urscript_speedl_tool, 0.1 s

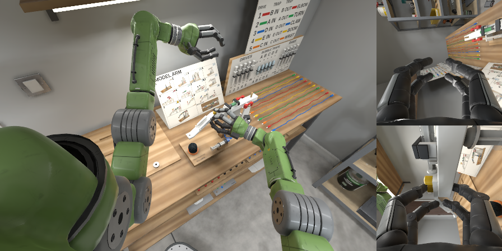R 112 537 517, -84 2 55, 3 100 2, 40, tips 18 -28 146, 18 27 146, -18 14 143, -18 -7 140. L 102 274 623, 90 34 27, -36 93 3, 25, tips 18 20 147, 18 -21 147, -18 -20 147, -18 20 147. Base. Head 29 49. Camera 760, 0 75 66, 100 0 0

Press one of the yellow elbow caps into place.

speedl(in_tool([0.000, 0.000, 0.000, 0.00, 0.00, 0.00]), a=5) # right
rq_move(204) # right
set_thumb([0.000, -0.041, 0.020]) # right
set_index([0.000, 0.052, 0.026]) # right
set_middle([0.000, 0.056, 0.018]) # right
set_ring([0.000, -0.049, 0.021]) # right
speedl(in_tool([0.000, 0.000, 0.000, 0.00, 0.00, 0.00]), a=5) # left
rq_move(205) # left
set_thumb([0.000, 0.000, 0.000]) # left
set_index([0.000, 0.000, 0.000]) # left
set_middle([0.000, 0.000, 0.000]) # left
set_ring([0.000, 0.000, 0.000]) # left
set_base([0.000, 0.000, 0.00])
set_head([0.00, 0.00])
